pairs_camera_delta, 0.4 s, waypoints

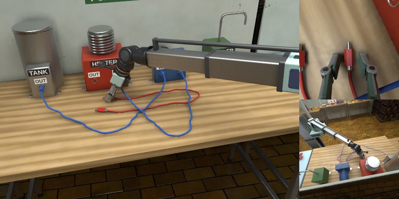R -175 -17 1293, -43 72 55, 19 -52 83, 36. Base. Camera 684, -2 -85 -53

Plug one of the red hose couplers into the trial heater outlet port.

position x=+0 y=+1 z=+1 grip=-36 | base forward=+0 left=+0 turn_left=+0.0
